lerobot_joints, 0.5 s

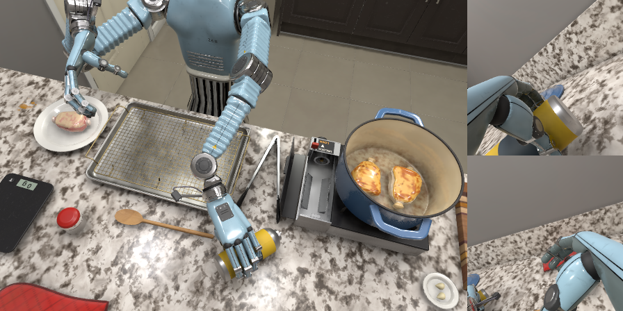R joints 67 47 -3 116 57 -87 88, 586 -78 307, 11 83 -55, 99 -14 -1, 108, tips 16 23 126, 25 155 127, 7 155 127, -11 156 122, -28 156 103. L joints 104 37 -121 41 60 -52 98, 835 322 71, 25 18 -95, -69 -65 -31, 66, tips 17 -50 129, 24 -133 127, 7 -132 128, -12 -131 122, -28 -131 106. Torso joints 327. Camera 1028 371 880, -51 -14 -85, -27 96 1
{"right_j1.pos": 67.0, "right_j2.pos": 47.1, "right_j3.pos": -3.1, "right_j4.pos": 115.7, "right_j5.pos": 57.3, "right_j6.pos": -87.4, "right_j7.pos": 87.6, "right_grip.pos": 100, "right_thumb_x.pos": 16.1, "right_thumb_y.pos": 22.8, "right_thumb_z.pos": 126.3, "right_index_x.pos": 24.9, "right_index_y.pos": 155.3, "right_index_z.pos": 127.3, "right_middle_x.pos": 6.5, "right_middle_y.pos": 155.1, "right_middle_z.pos": 127.3, "right_ring_x.pos": -11.4, "right_ring_y.pos": 155.8, "right_ring_z.pos": 122.5, "right_little_x.pos": -28.0, "right_little_y.pos": 155.9, "right_little_z.pos": 103.0, "left_j1.pos": 103.8, "left_j2.pos": 36.5, "left_j3.pos": -120.7, "left_j4.pos": 40.7, "left_j5.pos": 59.5, "left_j6.pos": -52.1, "left_j7.pos": 98.0, "left_grip.pos": 61, "left_thumb_x.pos": 16.6, "left_thumb_y.pos": -50.4, "left_thumb_z.pos": 128.7, "left_index_x.pos": 24.3, "left_index_y.pos": -133.3, "left_index_z.pos": 127.4, "left_middle_x.pos": 6.5, "left_middle_y.pos": -132.3, "left_middle_z.pos": 127.6, "left_ring_x.pos": -11.7, "left_ring_y.pos": -131.0, "left_ring_z.pos": 122.2, "left_little_x.pos": -27.7, "left_little_y.pos": -130.6, "left_little_z.pos": 106.4, "t1.pos": 326.5}

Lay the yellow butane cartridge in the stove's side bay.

{"right_j1.pos": 66.9, "right_j2.pos": 47.1, "right_j3.pos": -3.0, "right_j4.pos": 115.8, "right_j5.pos": 57.3, "right_j6.pos": -87.4, "right_j7.pos": 87.6, "right_grip.pos": 100, "right_thumb_x.pos": 16.1, "right_thumb_y.pos": 22.8, "right_thumb_z.pos": 126.3, "right_index_x.pos": 24.9, "right_index_y.pos": 155.3, "right_index_z.pos": 127.3, "right_middle_x.pos": 6.6, "right_middle_y.pos": 155.1, "right_middle_z.pos": 127.3, "right_ring_x.pos": -11.4, "right_ring_y.pos": 155.8, "right_ring_z.pos": 122.5, "right_little_x.pos": -28.0, "right_little_y.pos": 155.9, "right_little_z.pos": 103.0, "left_j1.pos": 110.7, "left_j2.pos": 36.6, "left_j3.pos": -121.1, "left_j4.pos": 43.0, "left_j5.pos": 64.1, "left_j6.pos": -57.6, "left_j7.pos": 93.8, "left_grip.pos": 47, "left_thumb_x.pos": 17.1, "left_thumb_y.pos": -70.2, "left_thumb_z.pos": 127.7, "left_index_x.pos": 23.6, "left_index_y.pos": -114.9, "left_index_z.pos": 127.3, "left_middle_x.pos": 6.5, "left_middle_y.pos": -122.4, "left_middle_z.pos": 126.5, "left_ring_x.pos": -11.5, "left_ring_y.pos": -125.8, "left_ring_z.pos": 122.1, "left_little_x.pos": -27.7, "left_little_y.pos": -130.5, "left_little_z.pos": 106.5, "t1.pos": 327.1}
